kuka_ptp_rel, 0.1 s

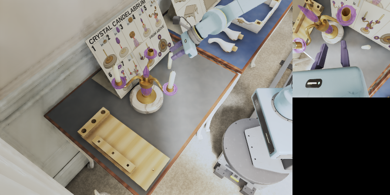R joints 59 24 50 115 17 4 140, 599 -131 216, 75 8 -66, 6 -100 -5, 36. Torso joints 425. Camera 708 526 878, 0 -55 -84, -100 1 -1

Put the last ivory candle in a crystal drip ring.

PTP_REL {A1 -4.22, A2 0.21, A3 -6.63, A4 -1.81, A5 -2.11, A6 4.21, A7 0.69}
